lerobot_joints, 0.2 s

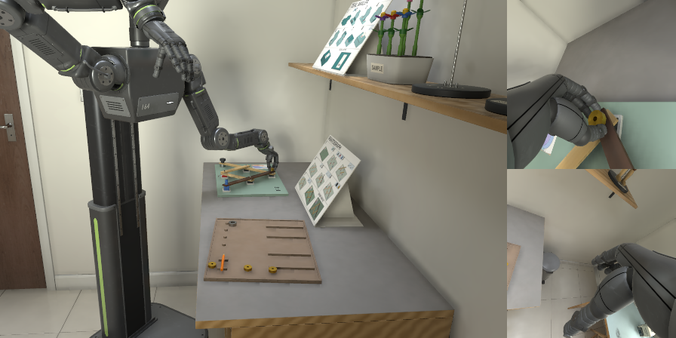R joints -2 122 23 116 -74 62 -141, 453 -306 581, 0 0 -100, 100 0 0, 81, tips 13 -10 103, 18 89 104, 3 90 105, -11 90 102, -24 88 86. L joints 12 14 82 74 -7 -52 -6, 218 690 62, -1 0 -100, -22 -97 0, 17, tips 14 -24 104, 20 -54 105, 4 -53 105, -8 -33 50, -18 -33 45. Torso joints 916. Base. Camera 1067 -1019 657, -46 83 -30, 87 50 3
{"right_j1.pos": -1.6, "right_j2.pos": 122.4, "right_j3.pos": 23.3, "right_j4.pos": 116.2, "right_j5.pos": -74.3, "right_j6.pos": 62.3, "right_j7.pos": -140.5, "right_grip.pos": 100, "right_thumb_x.pos": 12.6, "right_thumb_y.pos": -10.4, "right_thumb_z.pos": 103.3, "right_index_x.pos": 17.7, "right_index_y.pos": 89.0, "right_index_z.pos": 104.3, "right_middle_x.pos": 3.3, "right_middle_y.pos": 89.6, "right_middle_z.pos": 105.3, "right_ring_x.pos": -10.5, "right_ring_y.pos": 89.9, "right_ring_z.pos": 102.2, "right_little_x.pos": -23.7, "right_little_y.pos": 87.8, "right_little_z.pos": 85.8, "left_j1.pos": 12.4, "left_j2.pos": 13.8, "left_j3.pos": 82.0, "left_j4.pos": 73.6, "left_j5.pos": -7.1, "left_j6.pos": -52.1, "left_j7.pos": -6.0, "left_grip.pos": 21, "left_thumb_x.pos": 13.7, "left_thumb_y.pos": -23.9, "left_thumb_z.pos": 104.2, "left_index_x.pos": 20.1, "left_index_y.pos": -54.0, "left_index_z.pos": 105.4, "left_middle_x.pos": 4.5, "left_middle_y.pos": -53.2, "left_middle_z.pos": 104.8, "left_ring_x.pos": -8.1, "left_ring_y.pos": -33.3, "left_ring_z.pos": 49.7, "left_little_x.pos": -17.7, "left_little_y.pos": -32.8, "left_little_z.pos": 44.8, "t1.pos": 916.0, "forward.pos": 0.0, "left.pos": 0.0, "turn_left.pos": 0.0}

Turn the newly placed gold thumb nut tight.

{"right_j1.pos": -1.7, "right_j2.pos": 122.5, "right_j3.pos": 23.3, "right_j4.pos": 116.2, "right_j5.pos": -74.4, "right_j6.pos": 62.2, "right_j7.pos": -140.5, "right_grip.pos": 100, "right_thumb_x.pos": 12.5, "right_thumb_y.pos": -10.3, "right_thumb_z.pos": 103.3, "right_index_x.pos": 17.8, "right_index_y.pos": 89.0, "right_index_z.pos": 104.3, "right_middle_x.pos": 3.3, "right_middle_y.pos": 89.6, "right_middle_z.pos": 105.3, "right_ring_x.pos": -10.6, "right_ring_y.pos": 89.9, "right_ring_z.pos": 102.2, "right_little_x.pos": -23.7, "right_little_y.pos": 87.8, "right_little_z.pos": 85.8, "left_j1.pos": -0.3, "left_j2.pos": 21.2, "left_j3.pos": 75.6, "left_j4.pos": 67.1, "left_j5.pos": 27.4, "left_j6.pos": -56.9, "left_j7.pos": -38.1, "left_grip.pos": 3, "left_thumb_x.pos": 12.9, "left_thumb_y.pos": -37.9, "left_thumb_z.pos": 100.1, "left_index_x.pos": 19.0, "left_index_y.pos": -46.9, "left_index_z.pos": 103.5, "left_middle_x.pos": 4.5, "left_middle_y.pos": -47.0, "left_middle_z.pos": 102.5, "left_ring_x.pos": -8.1, "left_ring_y.pos": -34.3, "left_ring_z.pos": 47.7, "left_little_x.pos": -17.7, "left_little_y.pos": -33.8, "left_little_z.pos": 43.8, "t1.pos": 916.0, "forward.pos": 0.0, "left.pos": 0.0, "turn_left.pos": 0.0}
